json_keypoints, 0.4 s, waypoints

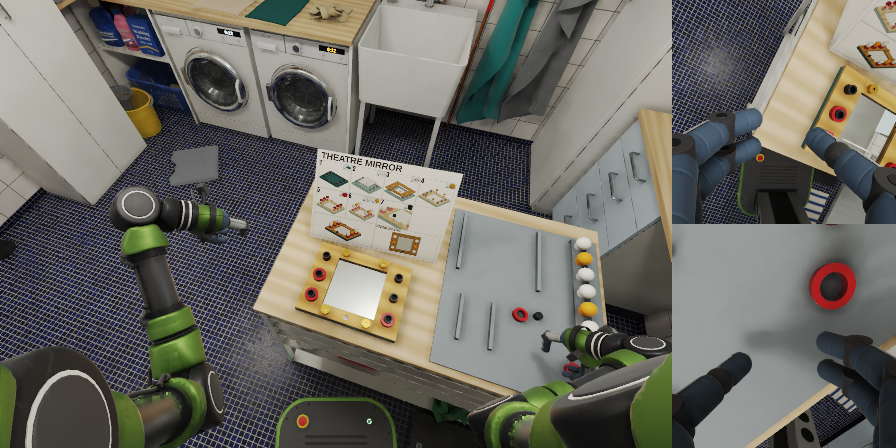R 267 -566 73, -6 -4 -100, -82 -56 7, 48, tips 0 -33 145, 12 32 147, -12 32 147. L 510 249 287, 28 -19 -94, 5 -98 21, 32, tips 0 25 146, 12 -24 147, -12 -24 146. Base. Head 0 57. Camera 103 -1 967, 54 0 -84, 0 -100 0
{"right": {"points": [274.0, -561.3, 192.4, 294.9, -546.9, 70.3, 239.0, -585.0, 75.1], "thumb": [0.0, -32.9, 145.4], "index": [11.5, 31.8, 146.7], "middle": [-11.5, 32.1, 146.9]}, "left": {"points": [475.6, 271.7, 399.5, 511.1, 223.7, 292.2, 508.4, 274.4, 281.2], "thumb": [0.0, 24.9, 145.8], "index": [11.5, -24.2, 146.8], "middle": [-11.5, -23.9, 146.4]}, "base": [0.0, 0.0, 0.000], "head": [0.001, 1.000]}

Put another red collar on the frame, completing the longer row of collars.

{"right": {"points": [252.2, -628.2, 176.8, 279.8, -613.2, 56.1, 219.4, -644.8, 57.6], "thumb": [0.0, -32.5, 145.6], "index": [11.5, 31.6, 146.7], "middle": [-11.5, 32.5, 146.8]}, "left": {"points": [475.5, 271.2, 399.6, 511.0, 223.3, 292.3, 508.3, 273.8, 281.3], "thumb": [0.0, 24.8, 145.9], "index": [11.5, -24.3, 146.7], "middle": [-11.5, -24.3, 146.5]}}
